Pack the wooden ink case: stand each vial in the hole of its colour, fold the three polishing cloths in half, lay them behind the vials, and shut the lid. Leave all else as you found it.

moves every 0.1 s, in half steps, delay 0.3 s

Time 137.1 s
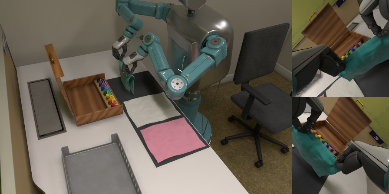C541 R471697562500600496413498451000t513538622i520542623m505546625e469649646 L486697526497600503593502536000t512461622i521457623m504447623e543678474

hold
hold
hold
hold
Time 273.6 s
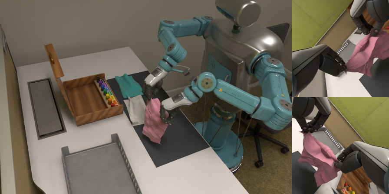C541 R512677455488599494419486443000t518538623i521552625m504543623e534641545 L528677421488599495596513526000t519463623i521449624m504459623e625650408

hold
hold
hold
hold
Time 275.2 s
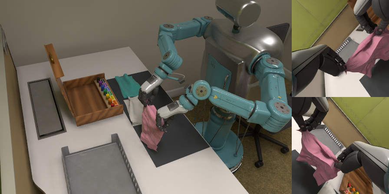C541 R508686453488599493418486445000t518538623i521552625m504543623e534645544 L525686418488599494594513530000t519463623i521449624m504459623e623653408

R505528504501502498500 L522520511501500496500
R515524507503500497500 L522520509502500494500
R520522510504500495500 L522520509502500494500
R522520511 L522520511
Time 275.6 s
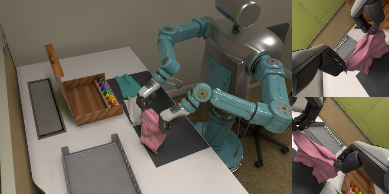C541 R507692453488599494416486447000t518538623i521552625m504543623e534649543 L529691420491599495595510531000t519463623i521449624m504459623e626654407

R522520511501500496500 L522520511501500496500
R522518511504500495500 L522520511502500494500
R522518511504500495500 L522520509
R522518511503500497500 L522522509501500496500
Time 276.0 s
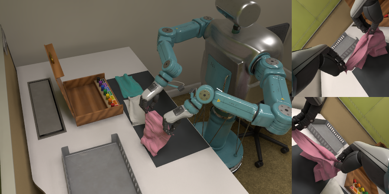C541 R511697455490599495416489447000t518538623i521552625m504543623e533651544 L534695422494600496595508531000t519463623i521449624m504459623e629655407

R522520511503500497500 L522522509501500496500
R522520511504500495500 L520520510502500494500
R522520511 L520520510
R522520511501502496500 L522520509501500496500
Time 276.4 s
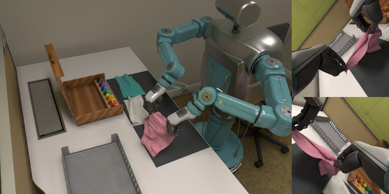C541 R516702458494600498416493446000t518538623i521552625m504543623e532653546 L539700424497600497595504531000t519463623i521449624m504459623e632657406

R522520511504500495500 L522520509501500496500
R522520509504500495500 L522520509502500494500
R522520509503500497500 L522520511
R522520511503500497500 L522520509501500496500
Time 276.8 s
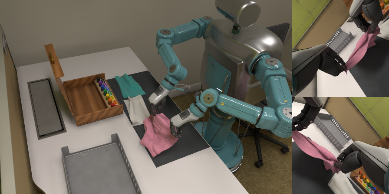C541 R521705460496600499415496447000t518538623i521552625m504543623e532654546 L543703426500600497595501531000t519463623i521449624m504459623e634658406

R522520511504500495500 L522520511501500496500
R522522511502500494500 L520522510501500496500
R522520511501500496500 L520522508501500496500
R520520510503500497500 L520522508503500497500
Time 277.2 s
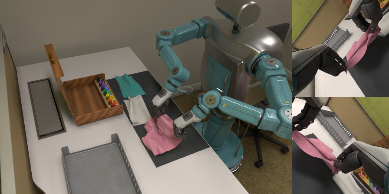C541 R526710462499600501415500447000t518538623i521552625m504543623e532656547 L548708428503600498595498531000t519463623i521449624m504459623e637659406

R520520508503500497500 L520522510501500496500
R522522509501500496500 L520522510501500496500
R522520511501500496500 L522522509501500496500
R522520511503500497500 L522522509501500496500
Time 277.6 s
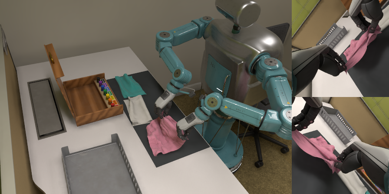C541 R530714464502600503415503447000t518538623i521552625m504543623e531658547 L553712431505600500595495531000t519463623i521449624m504459623e639660405

R522520511503500497500e502518501 L520522508501500496500
R522522511503500497500e501522503 L520522510501500496500
R520522510501500496500e503528503 L520522510501500496500e508498500
R520520510501500496500e505534504 L520522508
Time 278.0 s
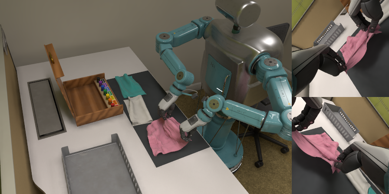C541 R535719466504600505416506447000t518538623i521552625m504543623e531661548 L557717433508600500595493531000t519463623i521449624m504459623e641661405

R522520511503500497500e505528504 L520520508501500498500
R522522511503500497500 L520522510501500496500
R522520509 L520524508501500496500
R520520508501500496500 L520524508501500496500
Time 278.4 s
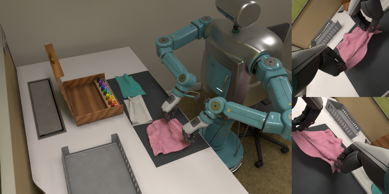C541 R540723469507600506416509447000t518538623i521552625m504543623e532666548 L562722435510600501595491531000t519463623i521449624m504459623e643661405

R522520511 L520522510501500496500
R520522510503500497500 L518522510
R518518510 L517520507501500498500
R515514507501500498500 L513516504501500498500
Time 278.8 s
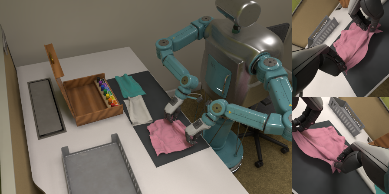C541 R544727471509599507416512447000t518538623i521552625m504543623e533670549 L566727437512599502594488531000t519463623i521449624m504459623e645663406

R510508503501500498500 L508508502
hold
hold
L500500500
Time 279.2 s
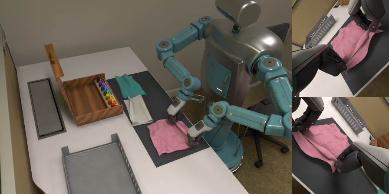C541 R548731473511599508416514447000t518538623i521552625m504543623e533672549 L569730438514599502594486531000t519463623i521449624m504459623e647664406

R499500502
R507502504e501512503 L504504501
R517504507499502502500e503520503 L506506502499500502500
R520504508e506522502 L508506502
R520504510499502502500e508520502 L508506502499502502500
R520506510499502502500 L505506504
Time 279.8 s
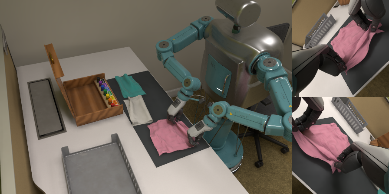C541 R549731473511599509416514447000t518538623i521552625m504543623e534673549 L569731438514599502594486531000t519463623i521449624m504459623e647664406

R520506508 L505506504499502502500
R520506508499500502500 L506506502
R519504508 L506506500501500503500
R511502505499500502500 L504504501
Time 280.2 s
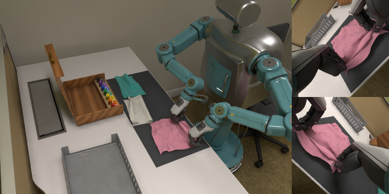C541 R553732475510599508415512448000t518538623i521552625m504543623e535677549 L571732439512599502595488530000t519463623i521449624m504459623e648665406

hold
hold
hold
R502500501t500523490i499483492m500496497 L502500501t500476490i499515493m500502498
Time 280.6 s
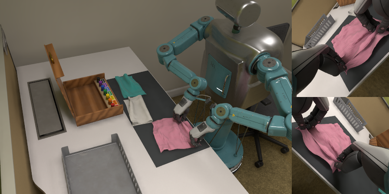C541 R556733476508599507415511449000t518538623i521552625m504543623e535678549 L572733439511599502595489530000t519463623i521449624m504459623e650665406

R504500501t498508497i500497497m500508500 Lt498491497i500502498m500490502
R506502502t497492501i501513500m499522503 L504500499t497508501i501487501m499476504
R506502502t498485502i502516500m500521502 L504500499497500501500t497515502i501483501m500474504
Rt498483502i501517501m501515500 L504500501t497518502i501483501m501482501
R504500501t499490501i500509501m501510500 L503500503t499510501i500491500m501491499
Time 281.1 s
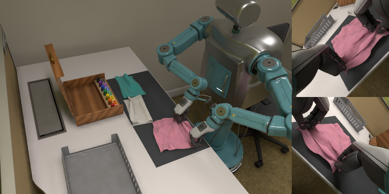C541 R557733476508599507415511449000t517538622i519553625m503545623e536678549 L572733440511599502595489530000t518461623i520447625m504457623e650665406

R506500502t500497500i500503500m501506500 L503500503t500503500i500498500
R506500502 L504500501
R504502501 L504500501
R504502501 L504500501
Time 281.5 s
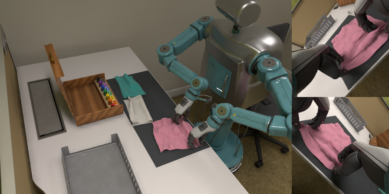C541 R558733477508599507415511449031t515523624i521571625m504567625e536678549 L573733440510599501595490530032t515477624i521429625m504431625e650665406

R506500502 L504500501
R506500502
L502500501
hold
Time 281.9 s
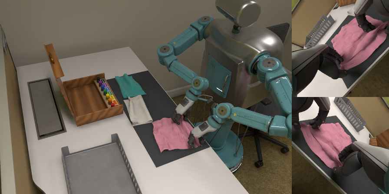C541 R559734477508599507415511449033t515523624i521571625m504571625e536679548 L574733440510599501595490530032t515477624i521430625m504429625e651665406

hold
hold
R498490499t500494500i500506500m500506500 L498488499500502500500t500505500i500494500m500495500
R498478499t500488500i500512500m500512500 L498478499t500511500i500489500m500489500
R498472499t500486500i500513500m500513500 L496472499t500514500i500486500m500486500
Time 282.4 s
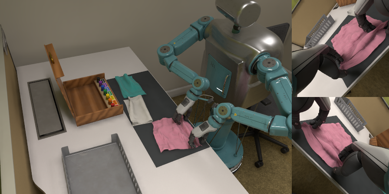C541 R559734477508599507415511449033t515523624i521571625m504571625e536679548 L574733440510599501595490530032t515477624i521430625m504429625e651665406

R496474499 L492472500
R492474498497502501500 L486476498501502503500
R488476498 L480480496501504504500m500499500
R484480497499502504500 L478482495498506506500
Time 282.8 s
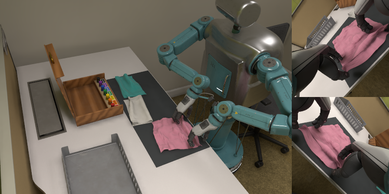C541 R559730477508599507415511448053t515513624i521581625m504581625e536677548 L574729440510599501595490529052t515486624i521420626m504419625e652663406

R483482495498502506500 L476484497498506506500
R481484494496504505500 L476488495498506506500
R478486495496504505500e497498503 L475490494498506506500
R476490495496502505500 L472492496498506506500
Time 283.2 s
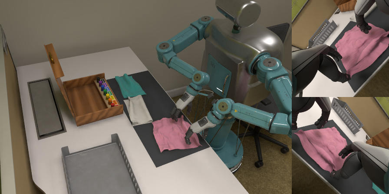C541 R557725477507600506414509449062t515508624i521585625m504585625e534674548 L570725439508600501596493527062t515492624i521415626m504415625e651662406

R476494495498502506500 L472496496499506504500
R475498494498502506500 L475500494499506504500
R475502494496502505500 L475502494498506506500
R476504495497502503500 L476504497e484498499
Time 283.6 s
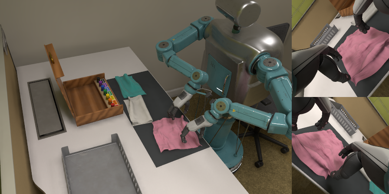C541 R552722476503600503413504451062t515508624i521585625m504585625e534673549 L564722438504600499597497522062t515492624i521415626m504415625e648662406

R483504495499502504500 L478504495499504504500
R490504497
L496500499
R500500500
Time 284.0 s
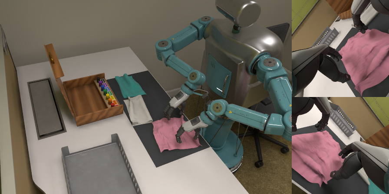C541 R547722474500600501412500452062t515508624i521585625m504585625e533672550 L559723437501600498598500519062t515492624i521415626m504415625e645663406

hold
Rt500504500i500497500m500497500 L500502500t500501500i500499500m500499500
R503508503500502500500t500506500m500499500 L501508503
R506516506500504500500t501514499i500492500m500496500 L503516505500502500500
R508520507500506500500t500503500i500498500m500499500 L504520508500504500500
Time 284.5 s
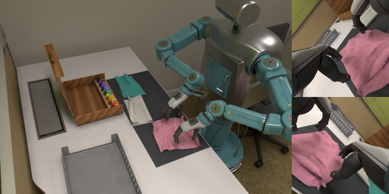C541 R545723474498600501412499453062t515508624i521585625m504585625e533672549 L557723437499600498598501517062t515492624i521415626m504415625e644663406

R508520507499506502500t500497500m500499500 L504520508500504500500
R506520506i500502500 L502520507
R505522504500502500500 L503522505500502500500
R501522503 L501522503
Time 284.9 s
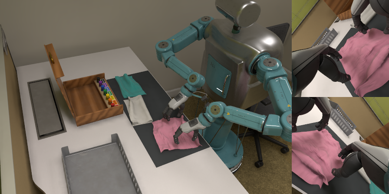C541 R547725475499600501411499455047t516518624i521579625m504582625e533674549 L557726438499600498599501516063t515492624i521414626m504414625e644664406

R500522500500502500500 L501520503
R500522500 L502520501
R502518501 L500518500
R500510500
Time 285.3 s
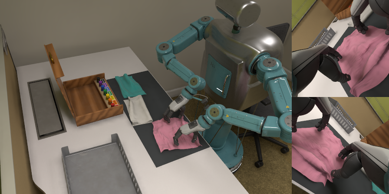C541 R548730476498600501410499457054t515512624i521581625m504582625e534676549 L558730439499600498599501514064t515493624i521414626m504414625e644666406

R500504500 L500504500
hold
L500500500
hold
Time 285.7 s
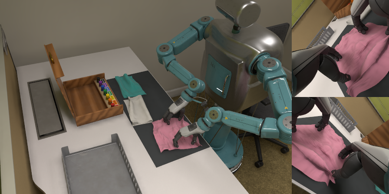C541 R548733476498600501409499458054t515512624i521581625m504582625e535678549 L558734439499600498599501514064t515493624i521414626m504414625e643667406

R500502500 L500502500
R500504500 L500506500
R500506500 L500508500
L500508500
R500504500 L500508500
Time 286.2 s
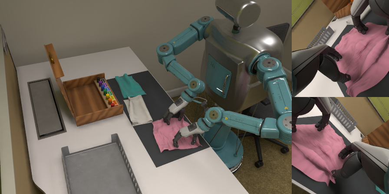C541 R548734476498600501409499458054t515512624i521581625m504582625e535678549 L558734439499600498599501514064t515493624i521414626m504414625e643668406

R498506499
hold
hold
hold
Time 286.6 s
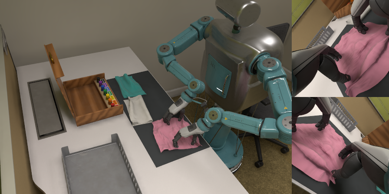C541 R548734476498600501409499458054t515512624i521581625m504582625e535678549 L558735439499600498599501514064t515493624i521414626m504414625e643668406

Rt500501501 Lt501499500m500499501
Rt500506500i500495500m500495500 Lt501494500i500505500m500505500
hold
Rt500505500i500495500m500495500 Lm500505500
Rt500501500i500496500m500495500 Lt501499500i500505500m500505500
R498506499i500496500m500496500 Lm500505500
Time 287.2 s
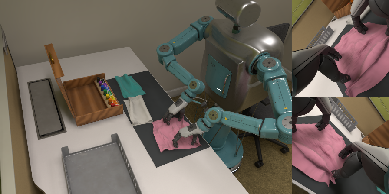C541 R548734476498600501409499457053t515512624i521580625m504581625e535678549 L558735439499600498599501514063t515493624i521415626m504415625e643668406

Ri500496500m500496500 Li500505500m500505500
Ri500496500m500496500 Lm500505500
Ri500496500m500496500 Li500505500m500505500
Rt501501500i500495500m500496500 Lm500505500
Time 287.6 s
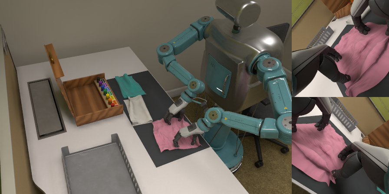C541 R548734476499600501409499458047t515512624i521574625m504574625e535678549 L558735439499600498599501514060t514494624i521418626m504420625e643668406

Ri500495500m500496500 Li500505500m500505500
Ri500495500m500496500 Lm500505500
Ri500494499m500496500 Li500505500m500505500
Ri500498499m500496500 Li500505500m500505500
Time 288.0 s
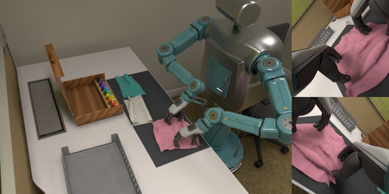C541 R548734476498600501409499458043t514512624i521571626m505569625e535678549 L557735439499600498599502514057t514494624i521419626m504425625e643668406

Rm500496500 Li500505500m500505500
Rm500496500 Li500506500m500506500
R499504502i500501500m500496500 L504510499i500506499m500501499
Rm500496500 Li500507499
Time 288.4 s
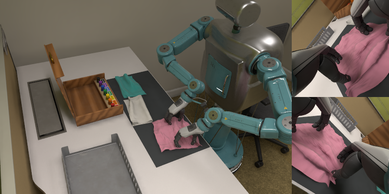C541 R548734476498600501409499458040t515511624i521568625m505564625e535678549 L557734439499600498599502514054t514494624i521421626m504429626e643668406

R500506500m500495500 Li500506500
Ri500501500m500495500
Rm500495500 L503508499t501491500i500504499m500501500
Rm500495500 Lt501478498i500512497m500506499
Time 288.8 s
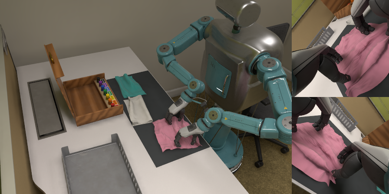C541 R548734476498600501409499458037t515512624i521569625m505559625e535678549 L557735439499600498599502514050t515493624i521426625m504430625e643668406

Rt500504500i500501500m500499499 Lt502466494i499520494m500510497
Rt501516499i499493499m500496498 Lt503463492i499520494m500510497
Rt502528495i499485496m500492496 Lt503470492i500514496m501510498
R497506501t504537491i499480494m500490495 Lt502484495i500510497m501510498
